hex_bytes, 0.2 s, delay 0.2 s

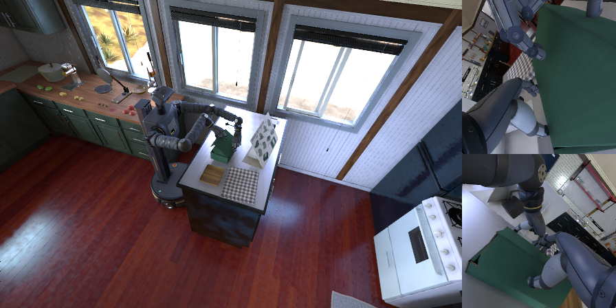R -29 1173 1277, 20 98 -8, 91 -22 -36, 63, tips 13 6 124, 24 85 125, 6 84 125, -10 40 66, -21 39 60. L 101 1254 1260, 17 98 -5, 27 0 96, 75, tips 12 -1 124, 24 -91 125, 6 -91 125, -10 -40 66, -22 -39 60. Base. Camera 1327, 3 73 68, 100 -4 0

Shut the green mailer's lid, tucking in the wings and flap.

80186D8818978137FE76F8048157FC8008008008008008008008008008008008008017FB8048008008007337FF7937F47FF8398008008347F38018007DD8008007E6800800800
